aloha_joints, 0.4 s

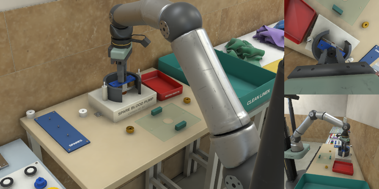R joints 2 36 -13 75 8 70 129, 634 -103 117, 0 0 -100, -59 81 0, 27. Torso joints 414. Camera -239 576 710, 64 -57 -52, -66 -75 1
[0.028, 0.635, -0.232, 1.302, 0.145, 1.221, 2.249, 0.24, 0.414]

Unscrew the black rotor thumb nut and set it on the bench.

[0.151, 0.624, -0.034, 1.302, 0.020, 1.216, 1.437, 0.15, 0.413]
